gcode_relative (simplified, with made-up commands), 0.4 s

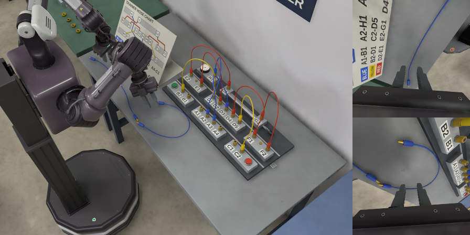R 376 -183 96, 9 -43 -90, 79 -52 33, 26. L 359 191 104, 4 18 -98, -95 -31 -9, 26. Base. Camera -75 -1072 1333, 32 50 -80, 81 -58 -4

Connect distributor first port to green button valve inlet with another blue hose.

T1 G91 G1 X-32.1 Y24.7 Z-3.7 A-6.2 B11.7 C9.2 S26.4
T2 G91 G1 X-12.5 Y56.9 Z-8.6 A10.4 B5.0 C-2.7 S26.4
